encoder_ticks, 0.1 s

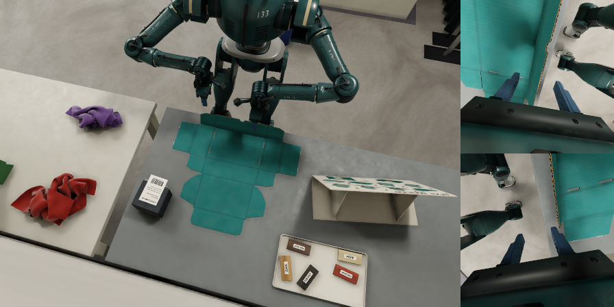R joints 59 43 -79 132 66 -97 -5, 300 -127 115, 0 0 -100, 100 2 0, 55. L joints 79 39 -97 120 76 -83 -7, 355 113 116, 0 -1 -100, -100 -1 0, 70. Torso joints 420. Base. Camera 1060 205 1289, -40 -12 -91, -26 96 -1
2723,2533,1150,3550,2804,946,1989,55,2952,2488,950,3416,2918,1108,1971,70,420,0,0,2048

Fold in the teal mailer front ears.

2721,2533,1148,3551,2802,947,1990,55,2932,2483,919,3399,2884,1140,1975,70,421,0,0,2048
